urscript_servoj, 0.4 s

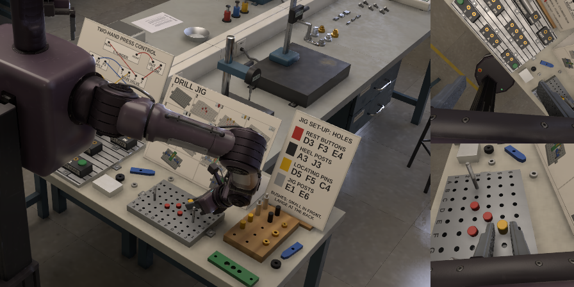R joints 67 66 -119 86 -16 39 -148, 410 -249 41, 6 77 -64, 100 -9 0, 23. L joints 166 49 -136 124 -83 46 -172, 368 249 453, 0 0 -100, 64 -77 0, 110. Torso joints 874. Base. Camera -858 -992 1274, 73 39 -57, 52 -85 8
servoj([1.1756, 1.1503, -2.0692, 1.5037, -0.2745, 0.6765, -2.5760]) # right
rq_move(203) # right
servoj([2.8969, 0.8478, -2.3751, 2.1557, -1.4537, 0.7972, -3.0069]) # left
rq_move(0) # left
set_torso([0.874])
set_base([0.000, 0.000, 0.0000])

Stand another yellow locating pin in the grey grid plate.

servoj([1.2287, 1.1975, -2.0663, 1.5648, -0.3284, 0.6642, -2.5808]) # right
servoj([2.8965, 0.8470, -2.3752, 2.1548, -1.4535, 0.7973, -3.0073]) # left
set_base([0.000, 0.000, -0.0001])
